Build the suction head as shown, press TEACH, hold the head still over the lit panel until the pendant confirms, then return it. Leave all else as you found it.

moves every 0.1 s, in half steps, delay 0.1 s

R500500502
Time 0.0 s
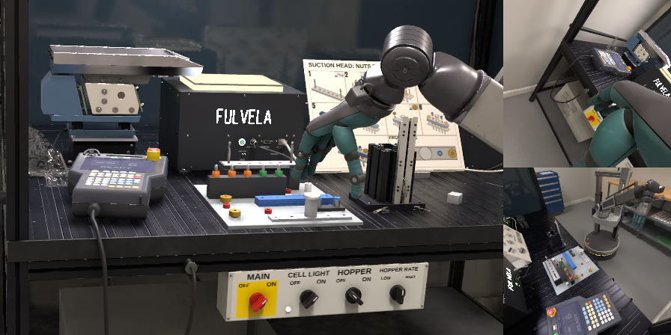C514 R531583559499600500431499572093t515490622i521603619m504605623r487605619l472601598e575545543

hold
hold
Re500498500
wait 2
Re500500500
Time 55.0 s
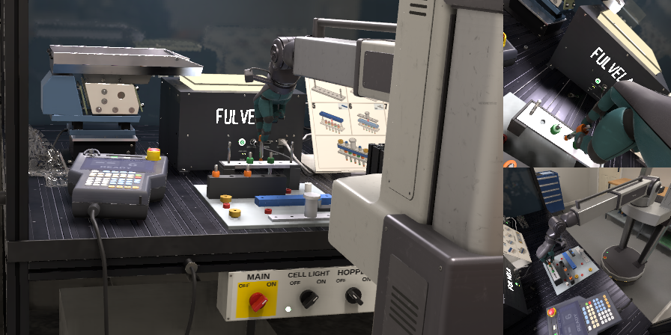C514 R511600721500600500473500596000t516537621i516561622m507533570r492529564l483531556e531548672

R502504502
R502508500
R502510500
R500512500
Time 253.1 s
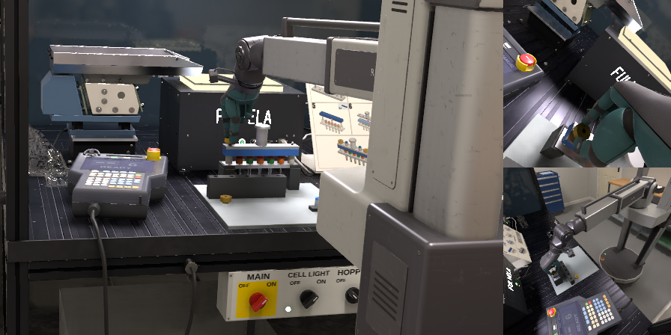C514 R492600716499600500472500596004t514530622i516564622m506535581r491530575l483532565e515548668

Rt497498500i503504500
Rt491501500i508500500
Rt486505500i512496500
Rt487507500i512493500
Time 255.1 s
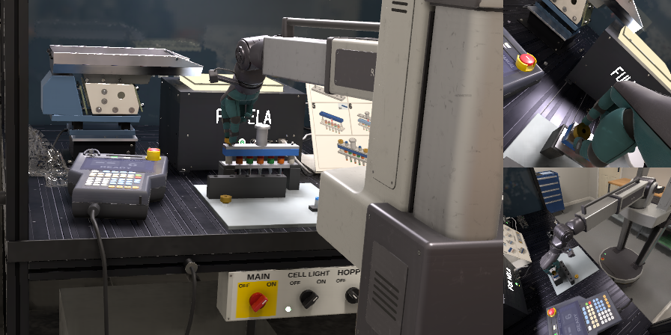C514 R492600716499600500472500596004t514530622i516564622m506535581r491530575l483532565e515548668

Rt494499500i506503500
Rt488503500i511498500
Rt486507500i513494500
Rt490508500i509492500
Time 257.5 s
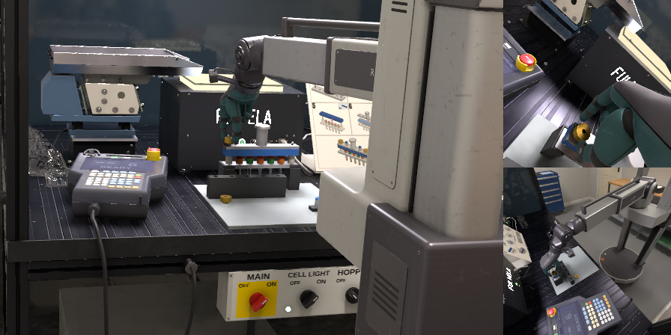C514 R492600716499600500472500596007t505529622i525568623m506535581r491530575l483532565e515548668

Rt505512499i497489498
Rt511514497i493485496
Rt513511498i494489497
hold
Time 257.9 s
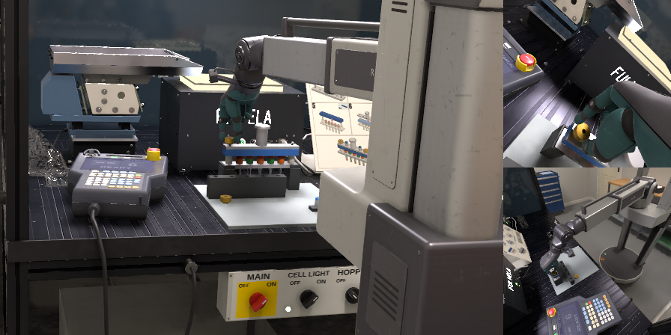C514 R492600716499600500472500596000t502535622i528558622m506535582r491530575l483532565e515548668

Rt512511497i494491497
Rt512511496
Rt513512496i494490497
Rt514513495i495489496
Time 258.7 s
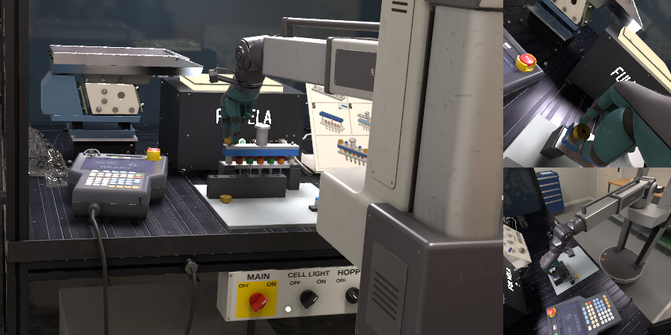C514 R492600716499600500472500596003t510531623i519563623m506535581r491530575l483532565e515548668

Rt503498499i498504500
Rt501497499i499506500
Rt498498499i502504500
Rt492500500i507501500
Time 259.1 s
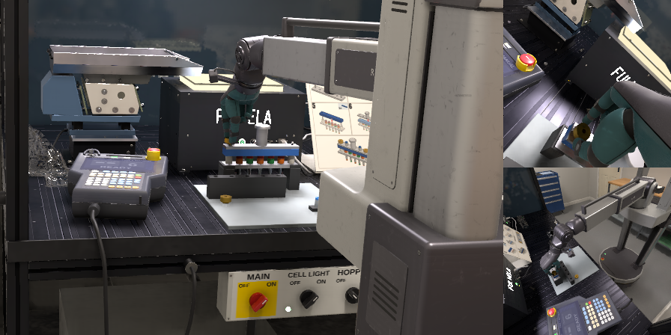C514 R492600716499600500472500596008t515528622i516567623m506535581r491530575l483532565e515548668

Rt487504500i512497500
Rt487507500i513493500
Rt492508500i508492500
Rt501510499i500490498
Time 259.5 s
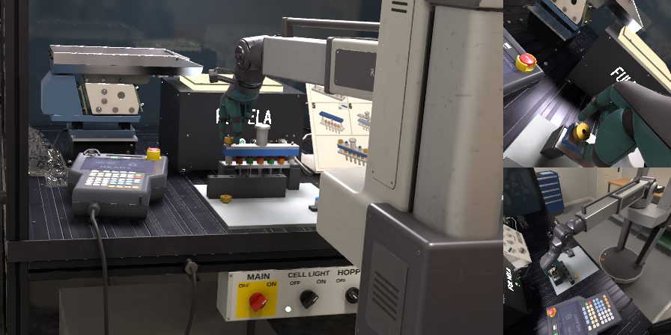C514 R492600716499600500472500596005t502531622i528566623m506535581r491530575l483532565e515548668

Rt509513498i494487497
Rt512515497i493486496
Rt512510498i494491497
Rt512510498
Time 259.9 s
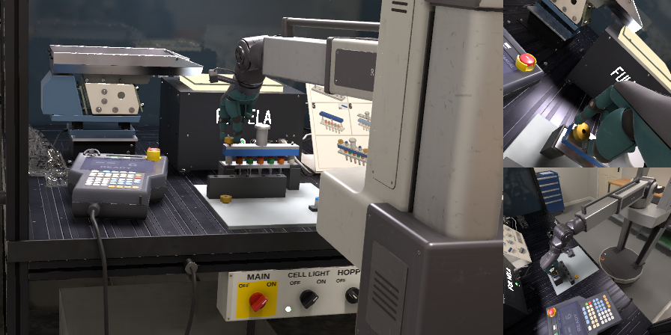C514 R492600716499600500472500596000t502536622i528558622m506535582r491530575l483532565e515548668

Rt513511497
Rt513512496i495490497
Rt513512495i494490496
Rt513513494i494489496
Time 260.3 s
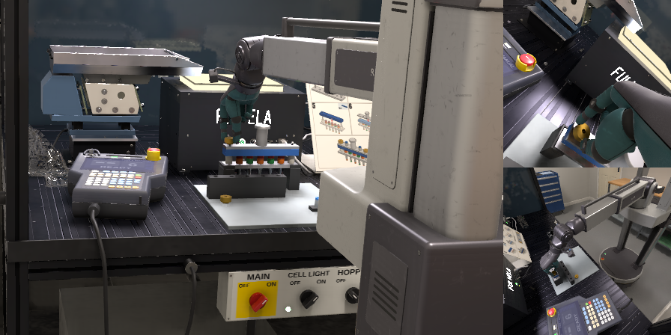C514 R492600716499600500472500596000t504534622i525560622m506535581r491530575l483532565e515548668

Rt513514494i495488496
hold
Rt510517494
Rt503500499i498503500
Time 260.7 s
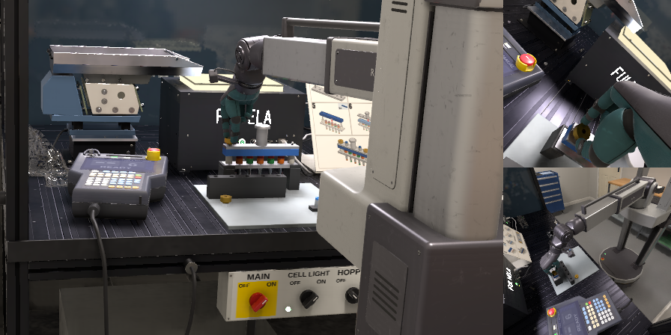C514 R492600716499600500472500596003t512530622i517563622m506535581r491530575l483532565e515548668

Rt502497499i498506500
Rt501497499i500506500
Rt495498500i505503500
Rt489502500i511498500
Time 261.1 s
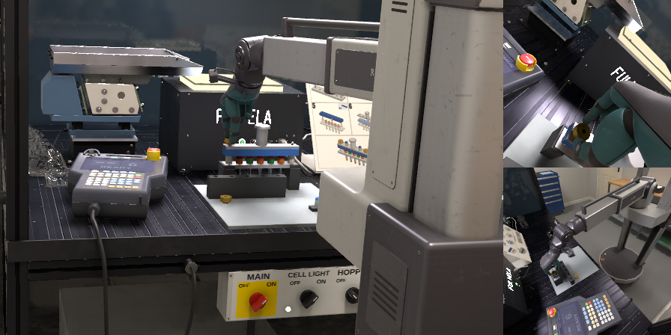C514 R492600716499600500472500596008t515528621i516568622m506535581r491530575l483532565e515548668

Rt486506500i513494500
R502502500t489508500i510492500
Rt497509500i503492500
Rt506512499i496488498
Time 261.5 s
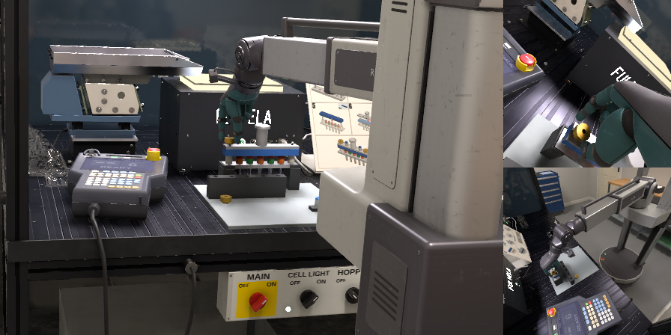C514 R492600716499600500472500596002t501532622i530564623m506535581r491530575l483532565e515548668

Rt511515497i492486496
Rt513511498i494490497
hold
Rt513510497i496491497
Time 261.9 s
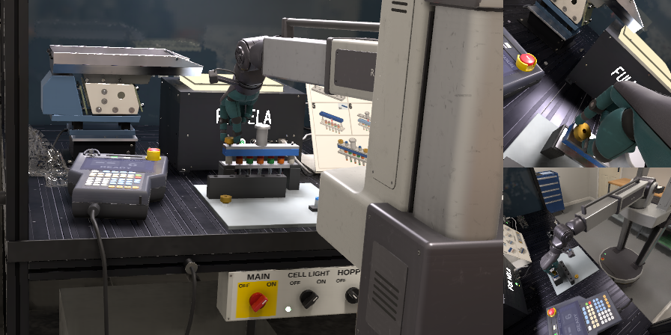C514 R492600716499600500472500596000t502536622i527558622m506535582r491530575l483532565e515548668

Rt513511496i495490497
Rt513512495i494490496
Rt513513495i494489496
Rt513514494i495488496
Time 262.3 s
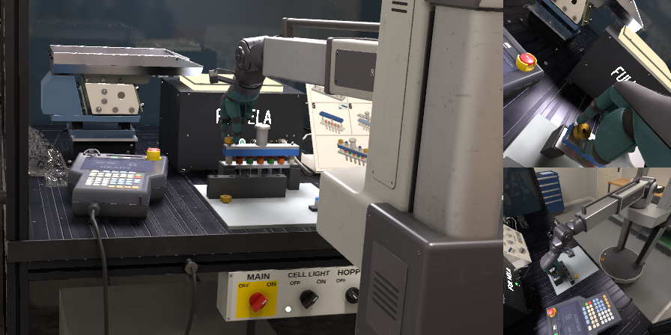C514 R492600716499600500472500596000t506533622i524561623m506535581r491530575l483532565e515548668

Rt512515494i496487496
Rt511516494
Rt504500499i497502500
Rt502497499i499505500
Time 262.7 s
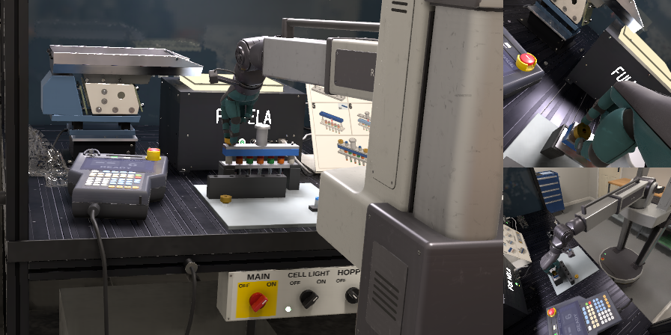C514 R492600716499600500472500596003t513531622i517564622m506535581r491530575l483532565e515548668

Rt501496499i500506500
Rt497498500i503504500
Rt491501500i508500500
Rt486505500i512495500
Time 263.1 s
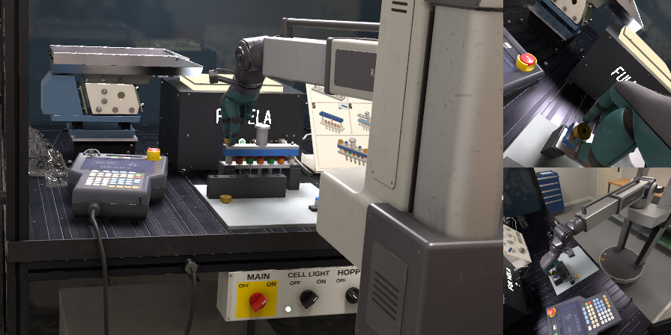C514 R492600716499600500472500596010t514527622i517569622m506535581r491530575l483532565e515548668

Rt487507500i512493500
Rt494508500i507492500
Rt503511499i499490498
Rt510514498i493486497
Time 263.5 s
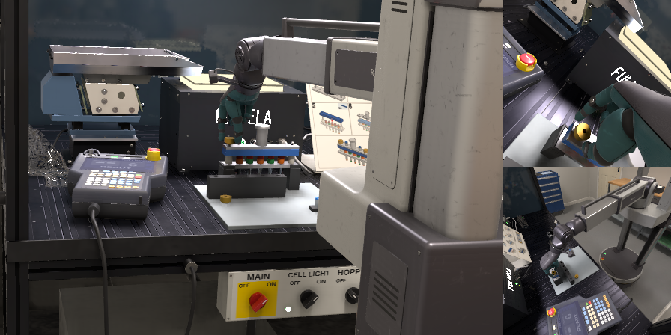C514 R492600716499600500472500596001t500533622i530563623m506535581r491530575l483532565e515548668

Rt511515497i492486496
Rt512510498i495491497
Rt512510497i495491497
Rt513511496
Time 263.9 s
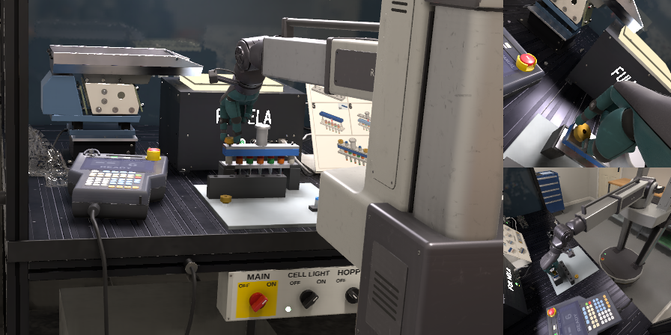C514 R492600716499600500472500596000t502535622i526558622m506535582r491530575l483532565e515548668

Rt514512496i495490497
Ri495489496
Rt513513495i494489496
Rt513514494
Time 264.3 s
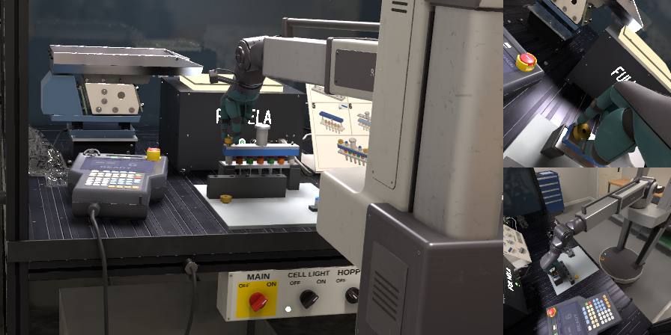C514 R492600716499600500472500596000t506533622i523562623m506535581r491530575l483532565e515548668

Rt512516494
Ri499486497
Rt503499499i498503500
Rt501496499i498506500
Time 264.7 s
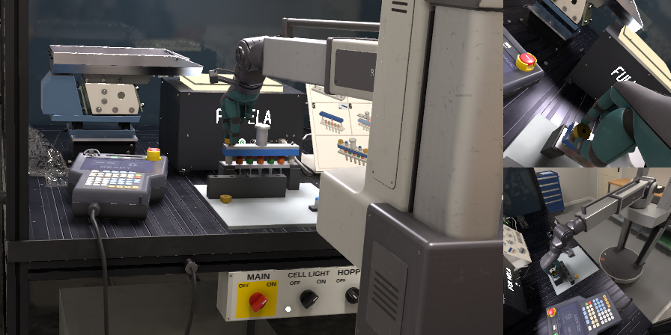C514 R492600716499600500472500596004t514531623i517564622m506535581r491530575l483532565e515548668

Rt499496499i501505500
Rt493499500i506502500
Rt488503500i512498500
Rt486507500i513494500
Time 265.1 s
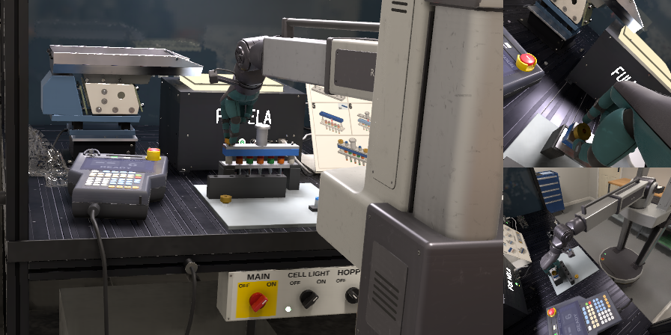C514 R492600716499600500472500596010t513527622i517569623m506535581r491530575l483532565e515548668

Rt491508500i509493500
Rt499510500i501491499
Rt507513498i495487497
Rt511515497i493485496
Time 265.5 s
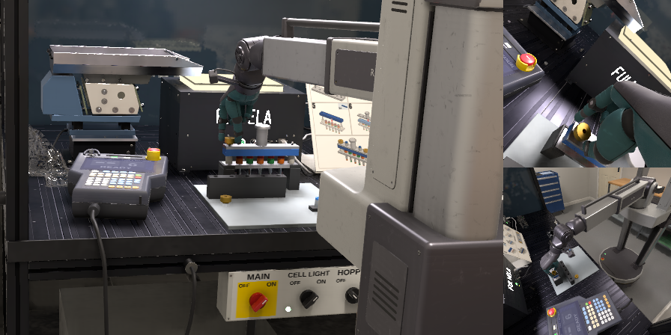C514 R492600716499600500472500596000t500534622i530561623m506535582r491530575l483532565e515548668

Rt513511498i495490497
Ri495491497
Rt513511497i495491497
Rt513511496i494491497
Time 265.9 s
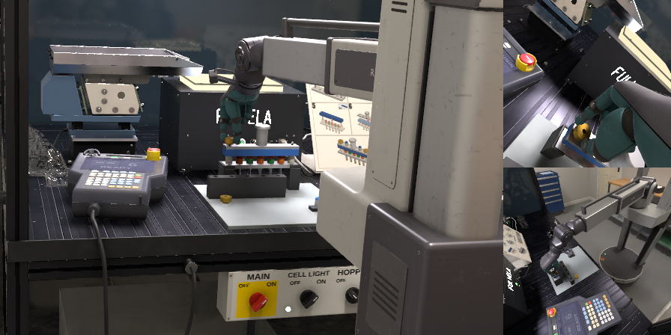C514 R492600716499600500472500596000t503535623i527558622m506535582r491530575l483532565e515548668

Rt513512495
Rt513513494i494489496
Rt513514494
Rt512515494i496487496
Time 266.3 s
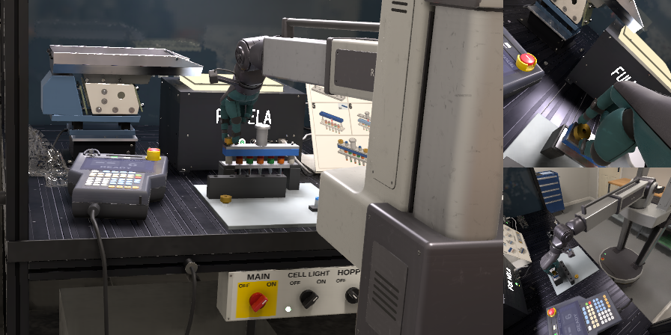C514 R492600716499600500472500596001t507532622i522562623m506535581r491530575l483532565e515548668

Rt511516494
Rt504500499i497502500
Rt502497499i499505500
Rt500496499i500505500
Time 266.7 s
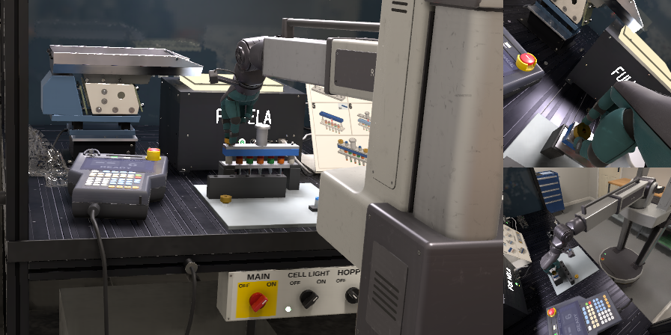C514 R492600716499600500472500596004t514530622i516564622m506535581r491530575l483532565e515548668

Rt496498500i504503500
Rt490501500i510500500
Rt486506500i513496500
Rt488508500i512493500
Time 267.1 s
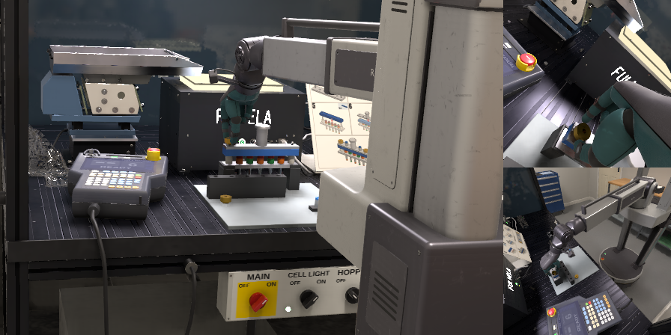C514 R492600716499600500472500596009t510527622i520569623m506535581r491530575l483532565e515548668

Rt495509500i504492500
Rt505511499i497489498
Rt511514497i493485496
Rt513511498i494489497
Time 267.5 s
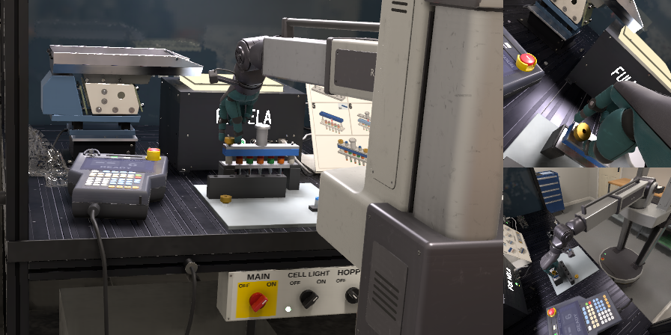C514 R492600716499600500472500596000t500535622i529559622m506535582r491530575l483532565e515548668

hold
Rt512510497i495491497
Rt513511497i495491497
Rt513512496i494491497
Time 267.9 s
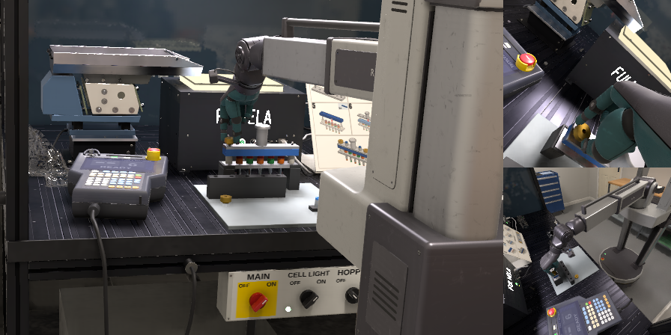C514 R492600716499600500472500596000t503535622i526559622m506535581r491530575l483532565e515548668

Rt514513495i494490496
Ri494488496
Rt513515494
hold
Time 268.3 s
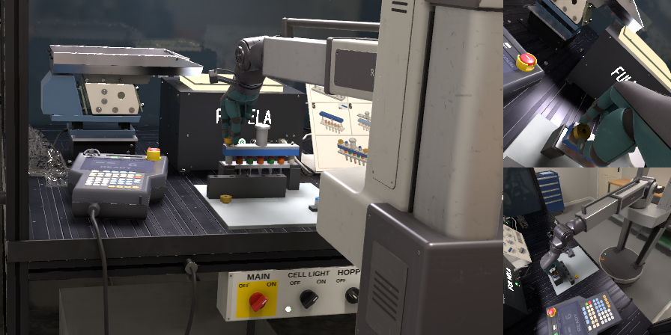C514 R492600716499600500472500596003t509531622i519563623m506535581r491530575l483532565e515548668

Rt505500499i498501500
Rt502498499i498504500
Rt502496499i499506500
Rt499498500i502504500
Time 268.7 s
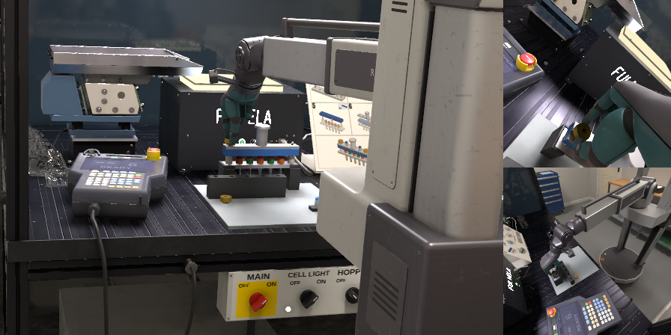C514 R492600716499600500472500596007t514529622i516566623m506535581r491530575l483532565e515548668

Rt493500500i508501500
Rt487504500i512497500
Rt486507500i513493500
Rt492508500i507492500
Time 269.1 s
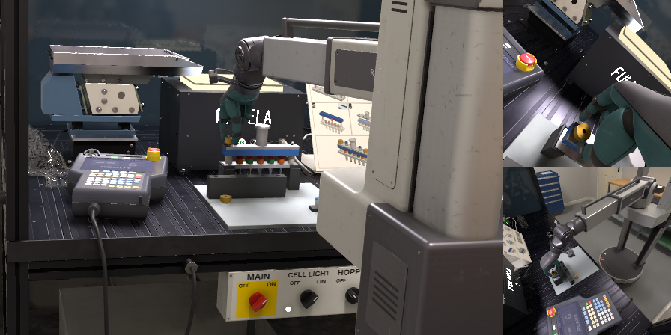C514 R492600716499600500472500596007t505529622i526567623m506535581r491530575l483532565e515548668

Rt501510499i500490498
Rt509513498i494487497
Rt511515497i492486496
Rt512510498i494491497
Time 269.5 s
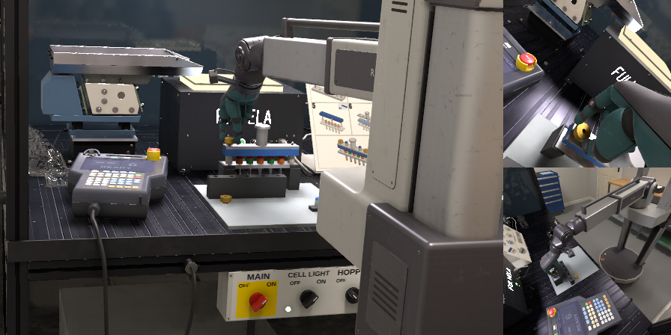C514 R492600716499600500472500596000t502536622i528558622m506535582r491530575l483532565e515548668

Ri495491497
Rt513511497i496491497
Rt513512496i495490497
Rt513512495
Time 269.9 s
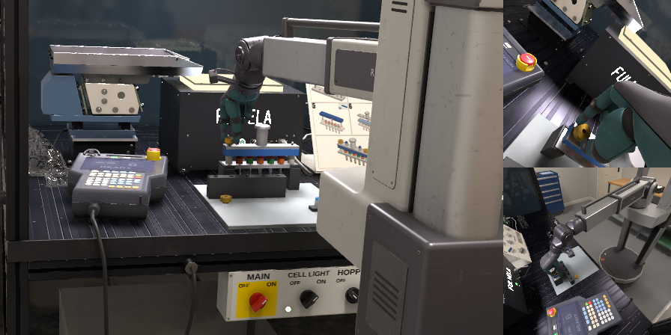C514 R492600716499600500472500596000t504534622i525560622m506535581r491530575l483532565e515548668

Rt513513494i494489496
Rt512514494
Rt511515494i496487496
Rt510516494
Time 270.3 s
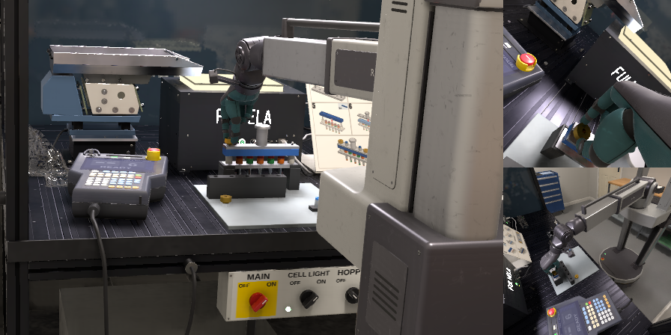C514 R492600716499600500472500596003t511531622i518563622m506535581r491530575l483532565e515548668

Rt504499499i498503500
Rt501496499i499506500
Ri500505500
Rt494499500i505503500
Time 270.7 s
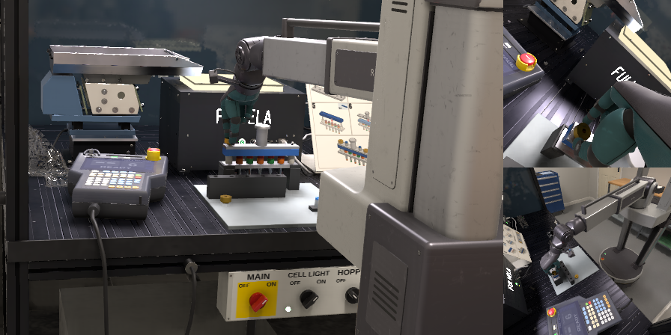C514 R492600716499600500472500596008t515528622i515567622m506535581r491530575l483532565e515548668

Rt489502500i511499500
Rt486506500i514495500
Rt489508500i510493500
Rt497509500i503491499
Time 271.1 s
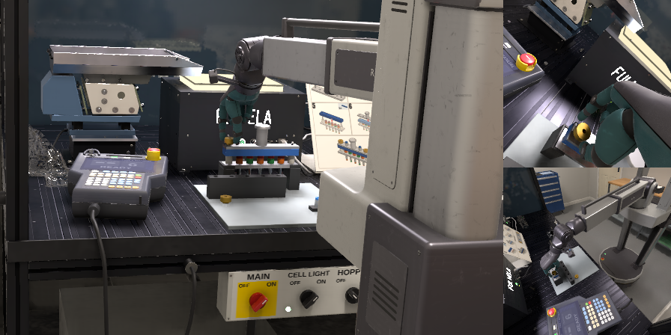C514 R492600716499600500472500596005t502531622i528566623m506535581r491530575l483532565e515548668

Rt506512499i496488498
Rt511515497i492485496
Rt513511498i494490497
hold
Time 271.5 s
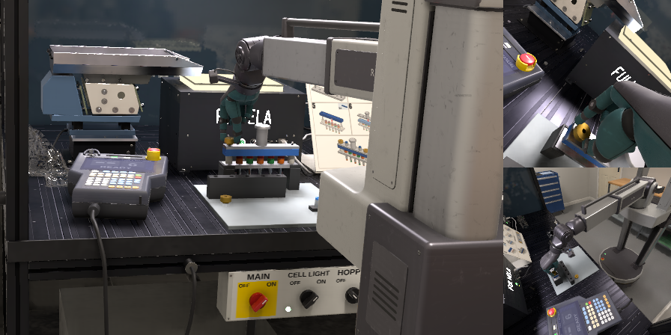C514 R492600716499600500472500596000t502536622i527558622m506535582r491530575l483532565e515548668

Rt513510497i496491497
Rt513511496i495490497
Rt513512496i494490497
Rt513513495i494489496
